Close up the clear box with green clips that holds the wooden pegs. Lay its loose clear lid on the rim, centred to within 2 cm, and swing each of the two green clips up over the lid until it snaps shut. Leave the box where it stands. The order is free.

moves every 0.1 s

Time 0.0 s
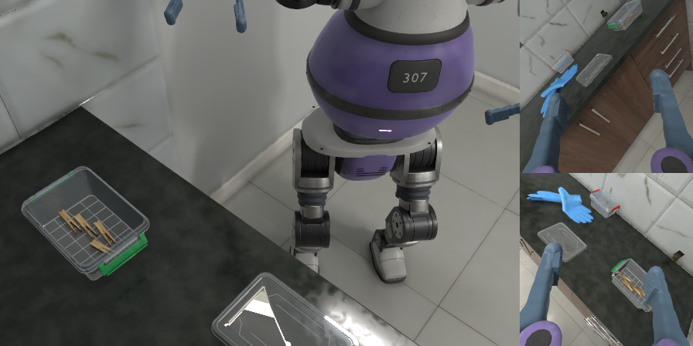C548 R480613433488549414401495512100e444626535 L614661424408525470478532592100e689702494

R500500500500500500460
R513502488500493499460
R532505470501481499460
R545508459501474497460
R549509458500473495480
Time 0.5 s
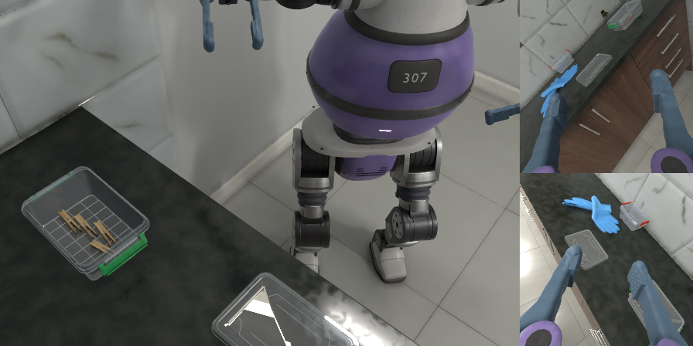C548 R495616420514550415402499483052e440626522 L614661424408525470478532592100e689702494

R550508462498473493500
R552508463496474490500
R552506463494476485500
R551503463492478481500
R545498464490482478500
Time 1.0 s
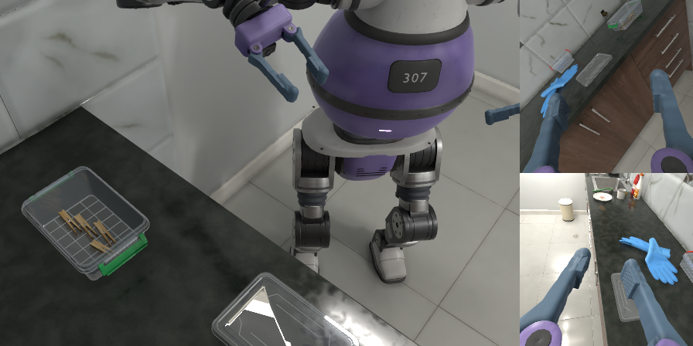C548 R523619399562531428422518440040e440630498 L615661424408525470478532592100e689702494

R538494465489486475500
R528490464489491473500
R518487463489497471500
R507485463490502471500
R496486462492506471500
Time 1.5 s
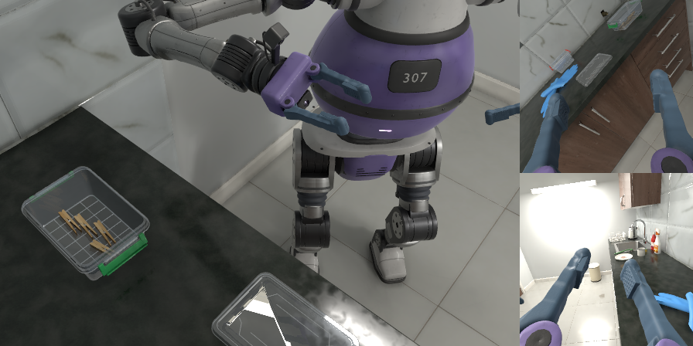C548 R534612379572481433443539428040e445642478 L615661424408525470478532592100e689702494

R486490462494510471500
R478495462496513471500
R472499464498514472500
R469504465501516473500
R466510466503517474500
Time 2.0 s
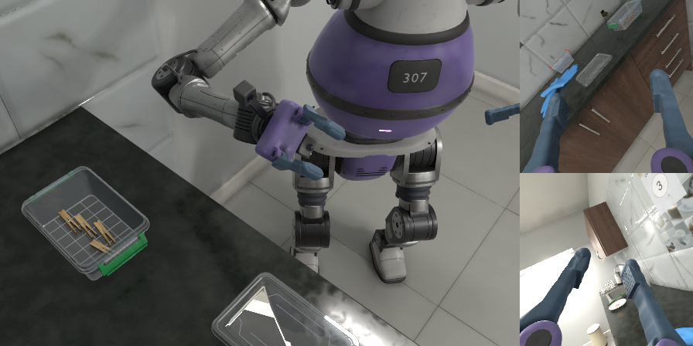C548 R520612359533450420453565440040e461669466 L614661424408525470478532592100e689702494

R465516468503518475500
R465524471505518476500
R466531473508518476500
R469537477510518477500
R473544480512518478500
